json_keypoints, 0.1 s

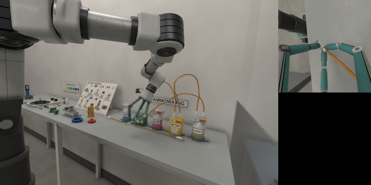R 494 -173 87, -39 30 -87, 76 -43 -49, 12, tips 0 -19 198, 8 3 196, -8 3 196. Base. Camera -37 -650 358, 77 62 -14, 63 -77 3
{"arm": {"points": [540.4, -208.3, 191.1, 481.5, -165.7, 94.4, 505.5, -179.3, 78.9], "thumb": [0.0, -19.3, 198.2], "index": [8.0, 2.9, 196.3], "middle": [-8.3, 2.9, 195.8]}, "base": [0.0, 0.0, 0.000]}

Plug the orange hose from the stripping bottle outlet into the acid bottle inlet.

{"arm": {"points": [544.4, -201.1, 250.2, 513.5, -172.0, 137.5, 530.9, -180.4, 132.3], "thumb": [0.0, -18.3, 199.2], "index": [-0.8, 1.4, 193.0], "middle": [0.0, 2.2, 192.9]}, "base": [-0.1, 0.0, 0.000]}
